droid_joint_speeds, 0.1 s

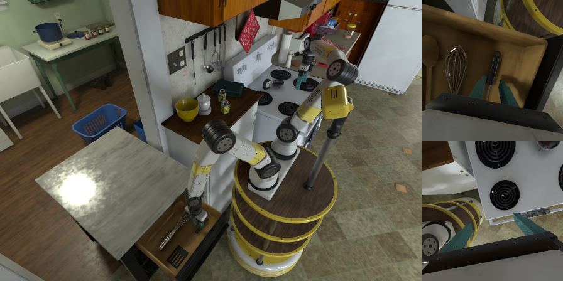R joints -4 -24 -53 104 -25 85 -47, 173 -517 1191, 0 1 -100, 0 -100 -1, 110. L joints 55 29 -8 129 -14 17 42, 251 497 799, -7 0 -100, -100 0 7, 35. Camera -155 933 1992, 42 -58 -69, -81 -58 -1

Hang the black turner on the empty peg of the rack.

[0.00, 0.00, 0.00, 0.00, 0.00, 0.00, 0.00, 0.00, 0.02, 0.04, 0.00, -0.02, 0.00, -0.02, -0.01, 0.69]
